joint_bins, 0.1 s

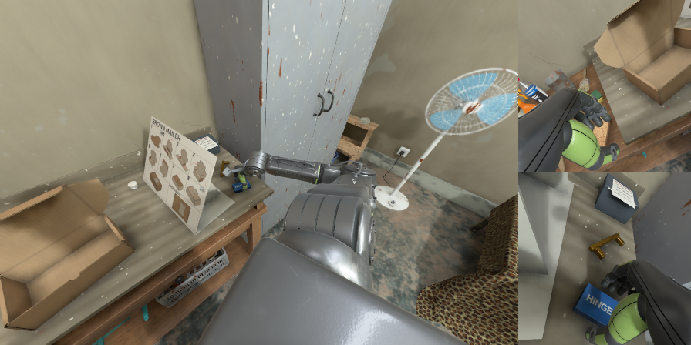R joints -25 62 15 113 36 -61 56, 394 -484 102, 6 8 -100, 83 -56 1, 63, tips 15 8 125, 21 86 126, 4 86 126, -13 87 121, -28 89 109. L joints 60 68 -54 97 86 -57 6, 529 320 253, 2 -19 -98, -94 34 -8, 34, tips 15 -22 124, 21 -71 126, 4 -71 125, -13 -72 121, -28 -74 110. Torso joints 457. Base. Head -60 43. Camera 63 -72 662, 37 -63 -68, -87 -50 0

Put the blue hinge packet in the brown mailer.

128 128 128 128 128 128 128 166 128 130 128 128 126 128 128 126 128 128 126 128 128 127 128 128 128 128 128 128 128 128 89 128 128 128 128 128 128 128 128 128 128 128 128 128 128 128 128 128 128 128 128 128
